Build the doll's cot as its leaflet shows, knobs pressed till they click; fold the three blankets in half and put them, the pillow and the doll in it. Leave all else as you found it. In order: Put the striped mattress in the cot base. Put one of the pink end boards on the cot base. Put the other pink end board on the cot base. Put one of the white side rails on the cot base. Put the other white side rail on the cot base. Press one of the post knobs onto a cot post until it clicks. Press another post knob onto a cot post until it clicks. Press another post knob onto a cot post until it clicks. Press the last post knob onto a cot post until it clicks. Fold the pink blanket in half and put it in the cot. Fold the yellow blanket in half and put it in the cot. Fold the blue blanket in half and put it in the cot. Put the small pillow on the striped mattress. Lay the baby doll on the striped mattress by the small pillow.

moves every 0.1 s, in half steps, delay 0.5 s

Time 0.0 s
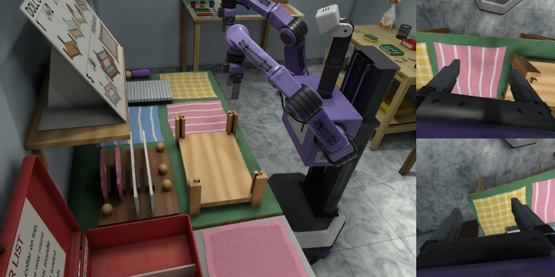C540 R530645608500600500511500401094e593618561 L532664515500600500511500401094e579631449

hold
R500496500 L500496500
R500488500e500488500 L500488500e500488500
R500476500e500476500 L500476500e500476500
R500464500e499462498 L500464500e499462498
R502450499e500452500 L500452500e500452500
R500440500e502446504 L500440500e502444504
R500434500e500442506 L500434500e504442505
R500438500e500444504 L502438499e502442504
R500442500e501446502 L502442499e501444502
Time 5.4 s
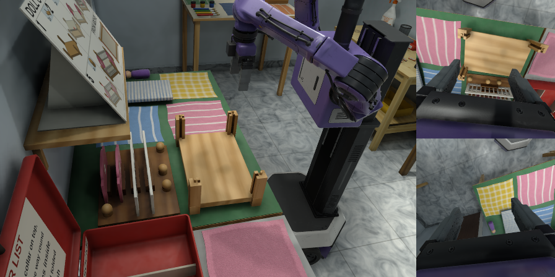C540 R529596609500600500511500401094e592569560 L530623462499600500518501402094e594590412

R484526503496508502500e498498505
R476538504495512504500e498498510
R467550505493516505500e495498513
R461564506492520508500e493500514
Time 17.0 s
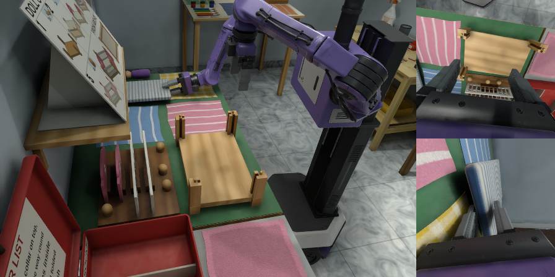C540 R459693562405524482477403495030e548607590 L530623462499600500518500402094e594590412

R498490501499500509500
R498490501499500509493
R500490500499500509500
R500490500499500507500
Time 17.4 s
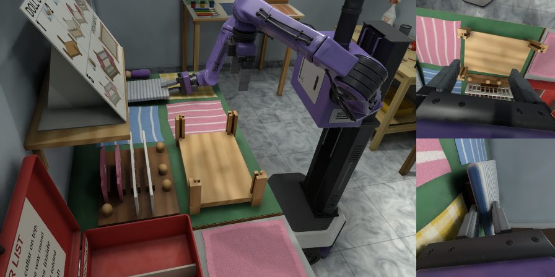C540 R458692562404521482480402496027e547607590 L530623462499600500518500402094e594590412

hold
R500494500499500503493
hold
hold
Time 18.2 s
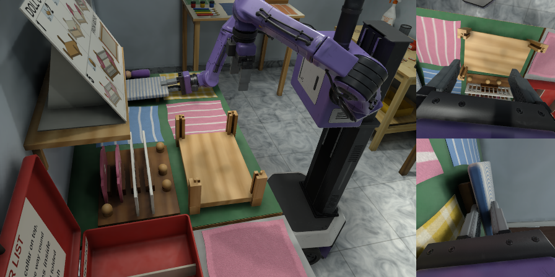C540 R457690562403514481486401497023e547608589 L530623462499600500518500402094e594590412

R500490500
R500482500499500503500
R500476500500500504500
R502470499499500507500
R502464499499500507500
R502460499499500507500
R500456500499500507500
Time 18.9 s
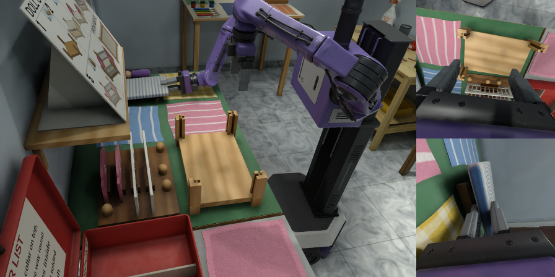C540 R457688562403513481487401498023e547607589 L530623462499600500518500402094e594590412

R500456500499500509500
R500458500499500509500
R500462500499500507500
R500468500498500505500
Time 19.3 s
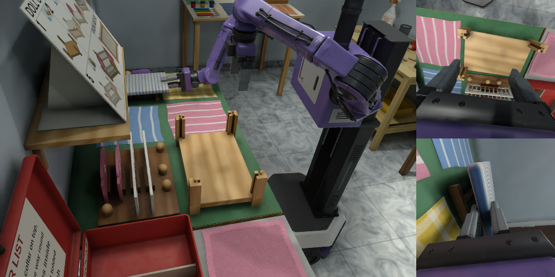C540 R457683562402510481490401498023e549604590 L530623462499600500518500402094e594590412

R502474499498500505500
R502480499
hold
R500494500
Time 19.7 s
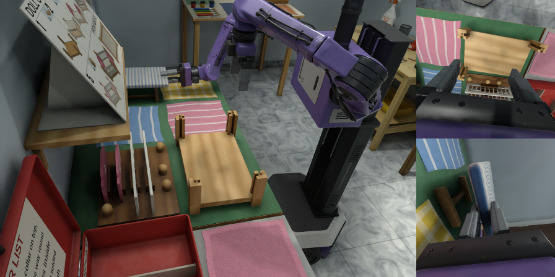C540 R457676562402506481494400498023e550601591 L530623462499600500518500402094e594590412

hold
hold
R502494495500496500500
R507488491500492500500
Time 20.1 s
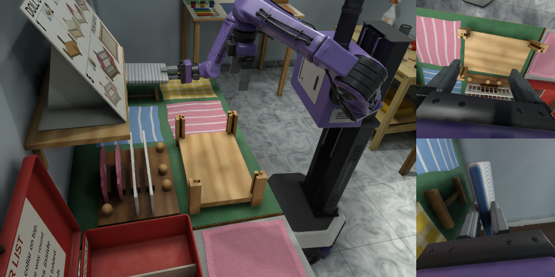C540 R458673562402504481496400499023e552599591 L530623462499600500518500402094e594590412

R512480482502488499500e512480502
R518474475502484499500e517474504
R523468466501478497500e522470510
R526462459501472497500e527468517
R529458455500470496500
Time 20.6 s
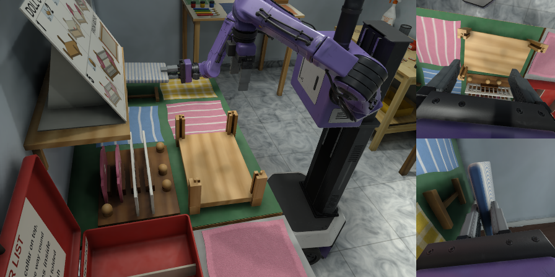C540 R458671561402504479496400499023e552598591 L530623462499600500518500402094e594590412

R531456454501468497500
R534460451501468497500
R535464448501468497500
R537472443501468497500
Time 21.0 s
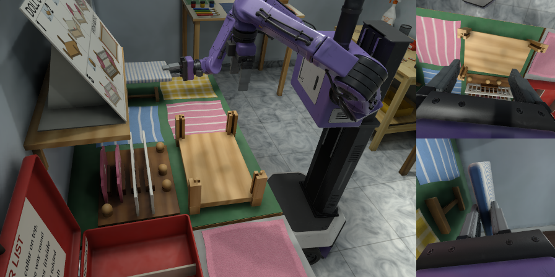C540 R461667556405505468495400498023e555594593 L530623462499600500518500402094e594590412

R538478441502468499500
R540486435500468500500
R541490433500468500500
R542494430500468500500
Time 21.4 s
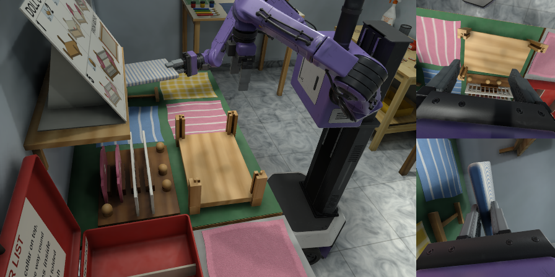C540 R466660548413508452493400496023e560589596 L530623462499600500518500402094e594590412

R544494429500468500500
R545496431500468500500
R545496431500468500500
R545496431500468500500
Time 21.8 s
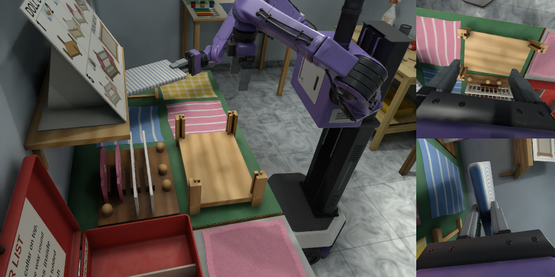C540 R473657538423509437494400494023e562588598 L530623462499600500518500402094e594590412

R545496431500468500500
R547494430500468500500
R545494433500468500500
R545496433498468501500
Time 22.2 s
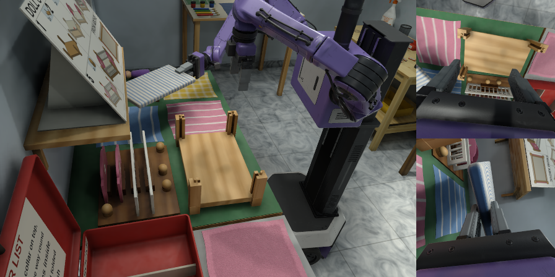C540 R480657526436509424495400493023e561588598 L530623462499600500518500402094e594590412

R543498432498468501500
R540500431498468501500
R538502432500468500500
R538502432500468500500
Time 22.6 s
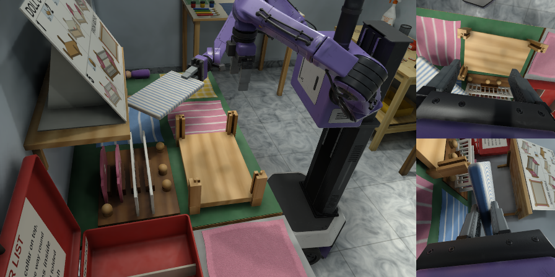C540 R487656514451509413496400492023e560589595 L530623462499600500518500402094e594590412

R537504432500468500500
R537504432500470500500
R537504432500470500500
R537504432500470500500
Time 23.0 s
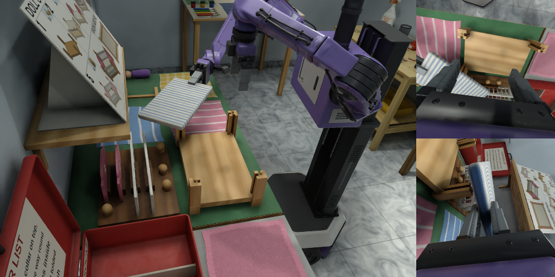C540 R494656503468509406498400492023e557590591 L530623462499600500518500402094e594590412

R537504432500468500500
R535504433500468500500
R535506435500468500500
R533512438500472500500
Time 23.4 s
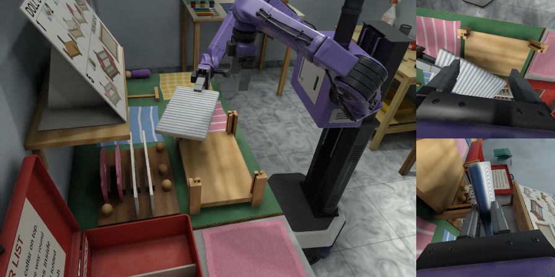C540 R501657490488509401499400491023e555593583 L530623462499600500518500402094e594590412

R529518444500476500500
R524524455498480501500
R519526464498484501500
R511526476
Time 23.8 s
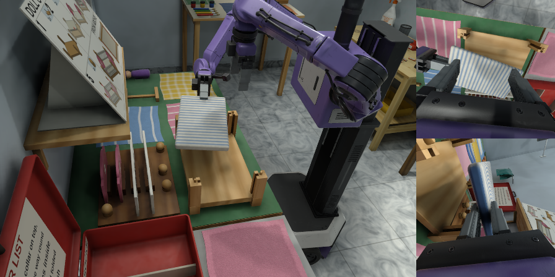C540 R506657480504509401501400491023e552597575 L530623462499600500518500402094e594590412

R508524483500494500500
R503516492
hold
hold
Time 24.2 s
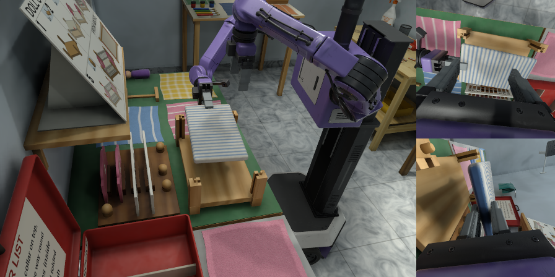C540 R510662471518509402502400491023e550603567 L530623462499600500518500402094e594590412

hold
R501506502
R500512500e493510505
R500520500e492516506
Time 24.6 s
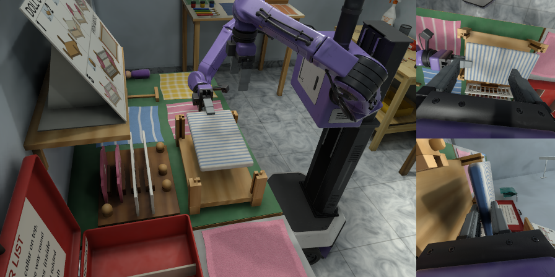C540 R511664469520509402502400491023e549605565 L530623462499600500518500402094e594590412

R500526500
R500534500502500499500
R500542500
R500546500
R500548500502502499500
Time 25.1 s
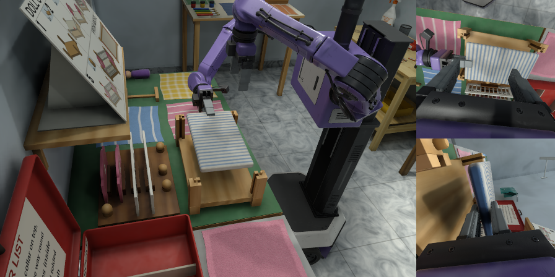C540 R511665469520509402502400491023e549607566 L530623462499600500518500402094e594590412

R501544502
R501538502
R501528502503500501500
R500520500
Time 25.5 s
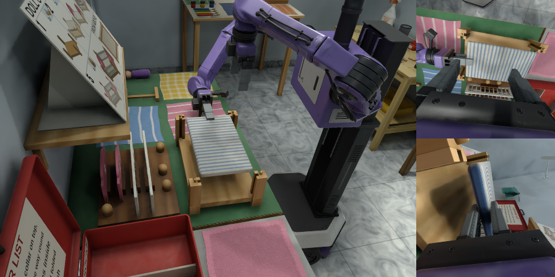C540 R511672469520510403502401490023e547611565 L530623462499600500518500402094e594590412

R500512500
hold
hold
hold
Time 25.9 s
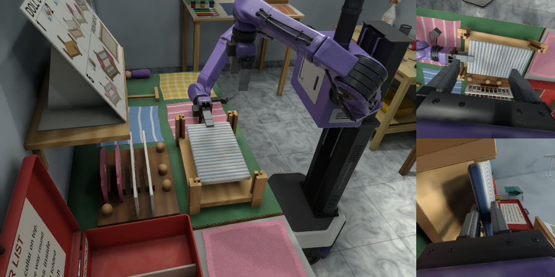C540 R511678469519511402502401489023e546615564 L530623462499600500518500402094e594590412

R502500499
R502504499
R502508499
R500510500
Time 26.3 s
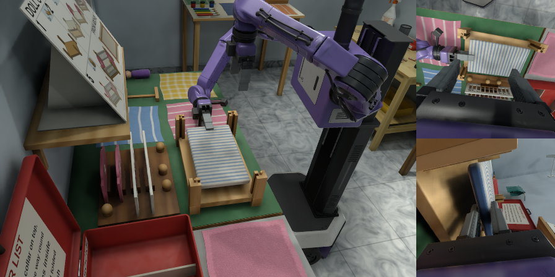C540 R511681469519512403502401488023e546616563 L530623462499600500518500402094e594590412

R500512500502500499500
R500512500
R500512500
R500512500
R500512500503500501500
R500512500
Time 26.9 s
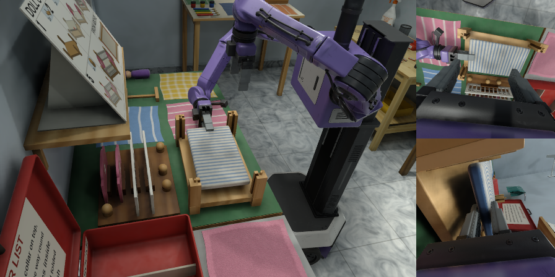C540 R511682469519512403502401488023e546617563 L530623462499600500518500402094e594590412

R500512500
hold
hold
hold
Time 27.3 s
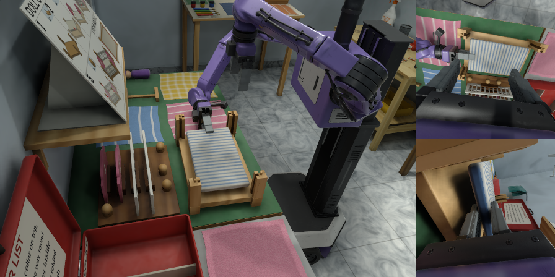C540 R511684469519513403502401487023e546618562 L530623462499600500518500402094e594590412

hold
R502498499503500501510
R501496497504500500504
R501494497510500502500
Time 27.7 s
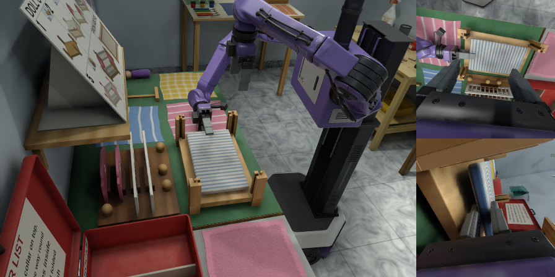C540 R511686469519514403503401486023e545619562 L530623462499600500518500402094e594590412

R501494497512500503500
R501494497517500504503e509472492
R503494497519498503506
R501494497519498505500
R500494496519500505504
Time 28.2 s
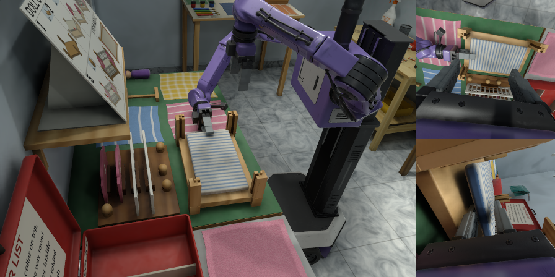C540 R511686469519516403503401484027e546617561 L530623462499600500518500402094e594590412

R501496497521500504500
R499498498521500504503
R500498504519500505500
R498498510517500504500e510478498
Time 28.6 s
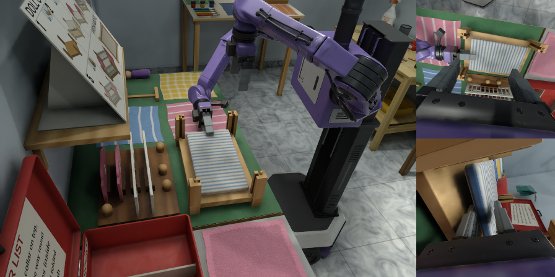C540 R511685469519525405505403475033e548612559 L530623462499600500518500402094e594590412

R495498519512500503500
R494498526507500501503
R492500534505500502500
R492498538504500500500
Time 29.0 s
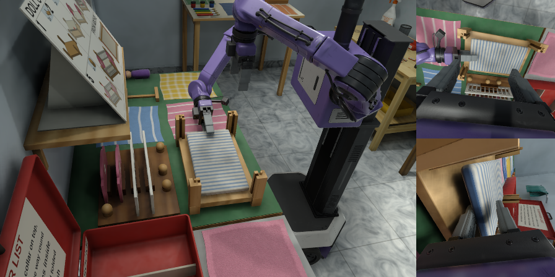C540 R511684468519537409507407464040e551607555 L530623462499600500518500402094e594590412

R491492541504500500500
R492486543
R493476544
R492472543
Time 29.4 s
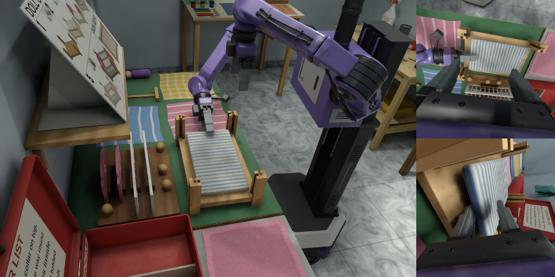C540 R510684472518543412509410457043e552605557 L530623462499600500518500402094e594590412

R492470538
R495476528
R495484519
hold
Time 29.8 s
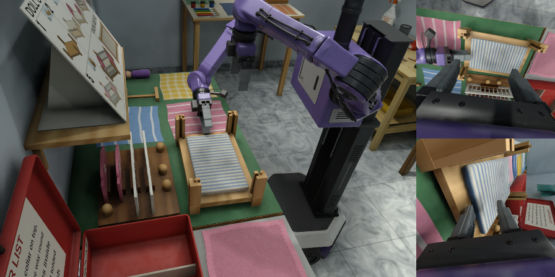C540 R509683478518545413509411456043e553601560 L530623462499600500518500402094e594590412

hold
R500500500
hold
hold
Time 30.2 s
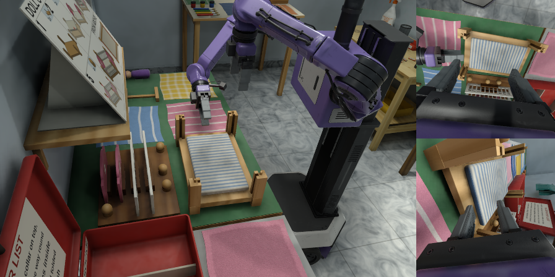C540 R508678484518545413509411456043e554598563 L530623462499600500518500402094e594590412

R500494511503500501500
R501486523505500502500e508482514
R500474541508500503500
R500464556510500502500
R499454574514500503500
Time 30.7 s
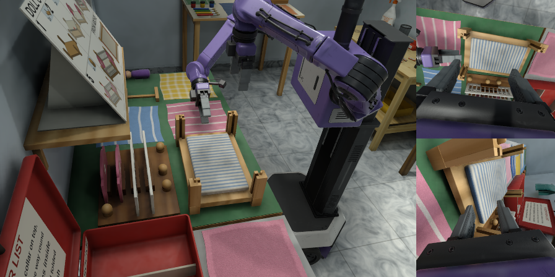C540 R508678485518545413509411456043e554598563 L530623462499600500518500402094e594590412

R501446589517500504500
R500440598519500503500e547440530
R501440600519500503500e548444532
R501444591519500503500e544454527
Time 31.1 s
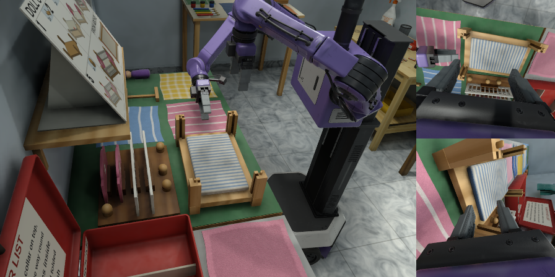C540 R508674490517549414510413452043e556593566 L530623462499600500518500402094e594590412

R500452578516500502500
R500462561512498502500
R500472546509498501500
R501484528
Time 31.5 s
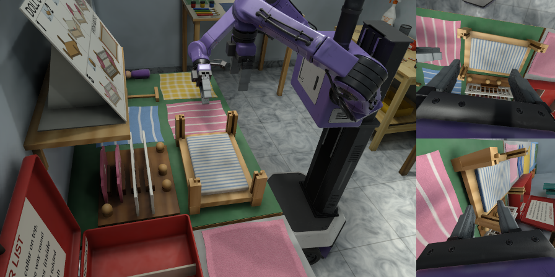C540 R508665506516557420511418444043e564583570 L530623462499600500518501402094e594590412

R500492515503500501500
R500498504
hold
hold
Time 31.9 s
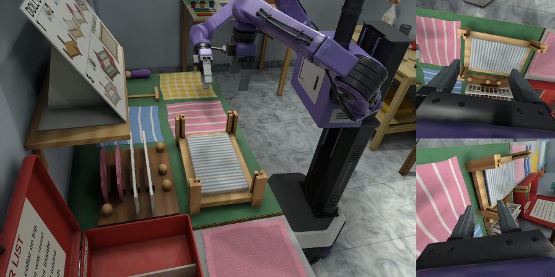C540 R508658517515563424512423438043e569578573 L530623462499600500518500402094e594590412

hold
R498502496499500503500
R495502493496500506500
R491504489494500511500e493502514
R485504485489500515500e490504524
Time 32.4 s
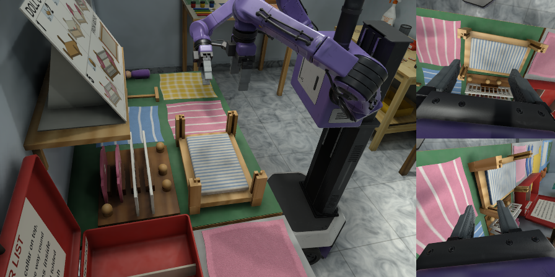C540 R508657519515564425513423437043e570577574 L530623462499600500518500402094e594590412

R481506480488500523500e486506530
R475508476485502526500e485510532
R469506474484504533500e485512537
R462504473483506537500e484514544
R457502475484510539500e482516551
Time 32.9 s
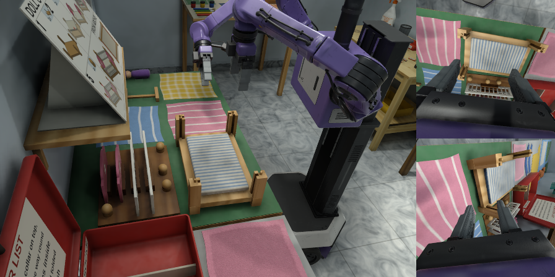C540 R507657517511563423517422439043e569578575 L530623462499600500518500402094e594590412

R453500476486514543500e480520556
R449498482488518544500e483524562
R446498490495522544500e484528565
R444498500500526541500e484532570
